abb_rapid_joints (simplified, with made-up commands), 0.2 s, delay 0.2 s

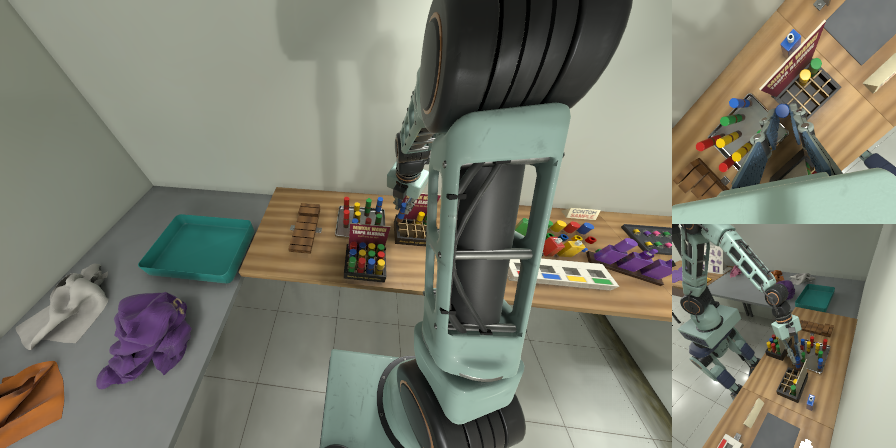R joints -22 24 -22 112 -3 28 36, 553 -19 151, 29 -17 -94, -50 -86 0, 21. Torso joints 397. Base. Camera -3 144 680, 65 7 -76, 11 -99 0
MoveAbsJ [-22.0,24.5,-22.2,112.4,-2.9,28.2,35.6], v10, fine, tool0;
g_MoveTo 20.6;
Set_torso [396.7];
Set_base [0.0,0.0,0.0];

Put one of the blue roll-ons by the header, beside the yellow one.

MoveAbsJ [-18.5,27.8,-23.3,109.2,-1.6,28.0,35.9], v100, fine, tool0;
g_MoveTo 14.8;
